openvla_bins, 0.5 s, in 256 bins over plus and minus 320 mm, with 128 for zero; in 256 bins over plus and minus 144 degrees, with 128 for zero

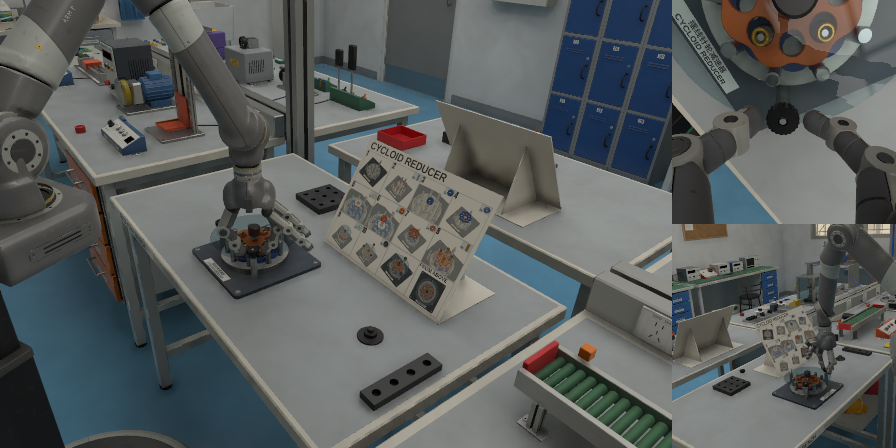R -190 52 1190, -2 88 48, 99 -5 12, 34, tips 0 -30 176, 30 124 157, 0 27 178, -30 124 157. Base. Camera 722, 2 -87 -48

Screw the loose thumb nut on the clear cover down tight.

128 128 128 129 92 108 17 128 130 128 128 128 128 128 126 128 128 128 128 128 128 128
